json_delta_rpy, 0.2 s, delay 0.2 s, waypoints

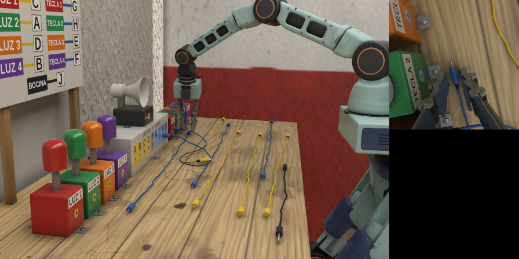R 607 -369 837, 0 -25 -97, -100 1 0, 22. Base. Camera 353 1323 1205, 13 -97 -22, -99 -14 1

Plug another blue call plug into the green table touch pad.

{"arm": {"position": {"x": 0.2, "y": 0.1, "z": -11.7}, "rotation": {"roll": 0.1, "pitch": 0.3, "yaw": 0.2}}, "base": {"forward": -0.5, "left": 0.0, "turn_left": 0.0}}
